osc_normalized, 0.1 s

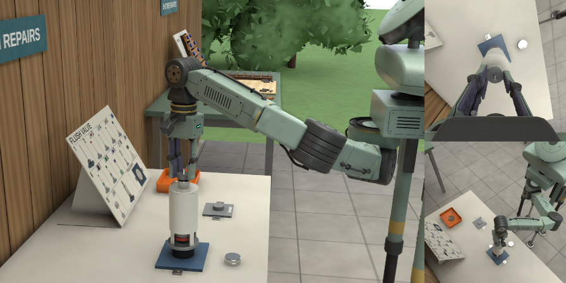R 703 144 239, 0 0 -100, -91 40 0, 32. Base. Camera 496 1372 691, 11 -95 -29, -99 -12 2

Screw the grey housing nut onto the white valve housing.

[0.000, 0.000, 0.000, 0.001, -0.001, -0.318, 0.65, 0.000, 0.000, 0.000]
